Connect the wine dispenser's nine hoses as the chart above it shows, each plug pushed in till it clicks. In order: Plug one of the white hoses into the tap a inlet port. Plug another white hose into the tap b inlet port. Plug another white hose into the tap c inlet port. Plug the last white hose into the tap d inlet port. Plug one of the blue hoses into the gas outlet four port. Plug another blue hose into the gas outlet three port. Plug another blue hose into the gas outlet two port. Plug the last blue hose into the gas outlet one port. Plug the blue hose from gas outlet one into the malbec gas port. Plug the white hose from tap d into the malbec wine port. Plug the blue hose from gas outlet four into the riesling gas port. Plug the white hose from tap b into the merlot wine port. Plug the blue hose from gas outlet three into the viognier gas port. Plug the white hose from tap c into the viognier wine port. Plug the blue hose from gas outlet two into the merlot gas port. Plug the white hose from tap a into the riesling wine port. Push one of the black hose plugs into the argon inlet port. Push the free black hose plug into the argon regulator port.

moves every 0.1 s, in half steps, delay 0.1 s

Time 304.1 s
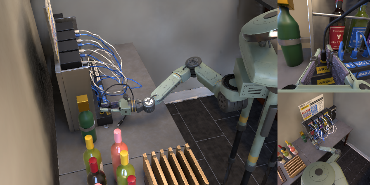C539 R444764547400503495495498600014e573740605

R498546501499500487500
R500544500
R500540500
R500518500499500494500e498484501
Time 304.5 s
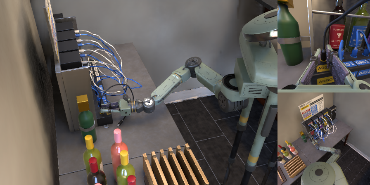C539 R444765547400503495495498600014e573740605

R500498500499500498500
R500492500
hold
hold
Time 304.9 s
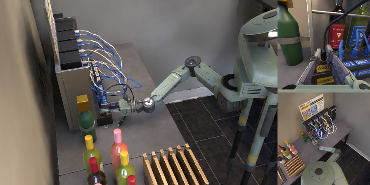C539 R444765547400504495495498600014e573738605

R500498500500500500500
hold
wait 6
R500500500500500500513
hold
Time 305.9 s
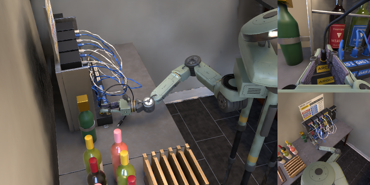C539 R444764547400505495495498600014e573737605

hold
hold
hold
R514496501
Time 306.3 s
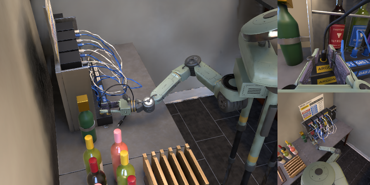C539 R444764547400505495495498600027e573737605

R536490503499500503500
R560484508499504498500
R575482510499514489500
R578476516497530479500
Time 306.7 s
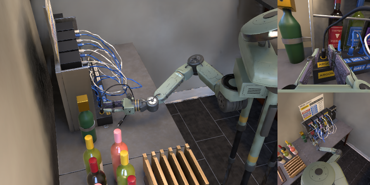C539 R451762548400505496496499600027e578736607

R570472518496546468500
R565472521493554460500
R566472520489558456500
R567472522483558459500
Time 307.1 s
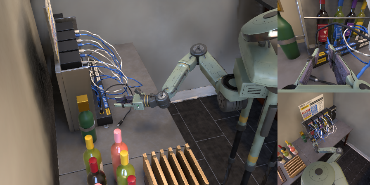C539 R466757551406525524525500597027e577716605

R569468521480560461500
R566468520477560463500
R566468515474558466500e466472476
R566468515469558469500e478470478
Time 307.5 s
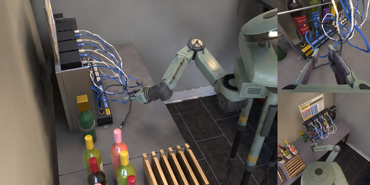C539 R482749556439558554566501575027e568705599

R566464515466560473500e495456480
R562458508463560475500e504452482
R554454502463558480500e510446481
R520462491459560484500e490464478
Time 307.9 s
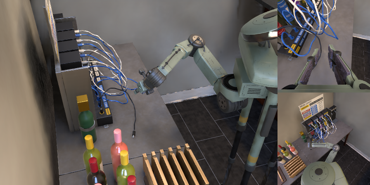C539 R496742559475580555591501541027e569695595

R476478474457560490500e455494473
R445496464458558494500e436518472
R435506463458556499500e440528475
R435510466459556505500e453532483
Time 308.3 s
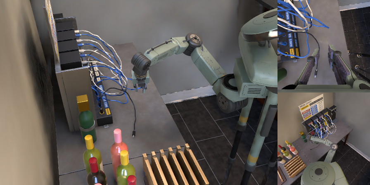C539 R490738554500595532600500499027e558697590

R433512467459558509500e465534490
R431512468463552512500e471532493
R431512468468544513500e475530493
R440516472479530512500
